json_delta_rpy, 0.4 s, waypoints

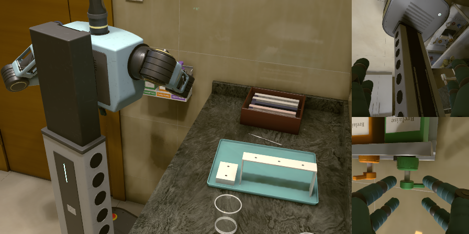R 449 135 986, 97 1 -26, -2 100 -5, 35, tips 19 -27 130, 19 25 130, -19 25 130, -19 -25 130. L 155 229 784, -41 -39 -82, 54 -83 13, 112, tips 19 66 131, 19 -66 131, -19 -66 131, -19 66 131. Base. Camera -816 -959 1644, 69 51 -51, 60 -80 1

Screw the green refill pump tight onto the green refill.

{"right": {"position": {"x": 14.7, "y": -0.9, "z": 6.5}, "rotation": {"roll": -3.9, "pitch": 52.2, "yaw": -7.6}, "grip": 0.34, "thumb": {"thumb_x": 0.0, "thumb_y": -0.1, "thumb_z": 0.8}, "index": {"index_x": 0.0, "index_y": 2.6, "index_z": 0.6}, "middle": {"middle_x": 0.0, "middle_y": 2.6, "middle_z": 0.6}, "ring": {"ring_x": 0.0, "ring_y": -1.6, "ring_z": 0.7}}, "left": {"position": {"x": 0.3, "y": 0.4, "z": -0.1}}, "base": {"forward": 0.0, "left": 0.1, "turn_left": 0.0}}
